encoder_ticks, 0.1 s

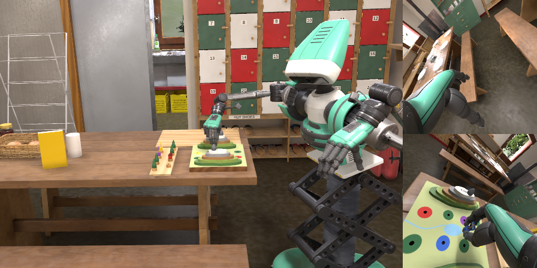R joints 123 106 -111 114 114 -60 -49, 427 -391 84, 4 4 -100, 64 77 6, 7, tips 15 35 124, 24 58 126, 7 56 125, -10 43 56, -22 42 51. L joints -27 71 85 105 88 -98 -4, 374 544 285, -1 0 -100, -100 0 1, 96, tips 15 12 123, 21 -106 124, 4 -106 125, -13 -107 122, -28 -104 102. Torso joints 153. Base. Camera 987 1407 693, -25 -92 -29, -96 27 -3
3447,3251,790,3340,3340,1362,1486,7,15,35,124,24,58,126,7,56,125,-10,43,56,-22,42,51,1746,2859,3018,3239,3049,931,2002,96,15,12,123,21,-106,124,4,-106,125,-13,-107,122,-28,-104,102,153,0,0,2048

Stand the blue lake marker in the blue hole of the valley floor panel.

3463,3354,789,3391,3324,1307,1457,0,16,45,121,23,53,123,6,52,123,-10,44,56,-21,42,51,1744,2858,3015,3240,3048,935,2002,96,15,12,123,21,-106,124,4,-106,125,-13,-107,122,-28,-104,102,154,0,0,2048
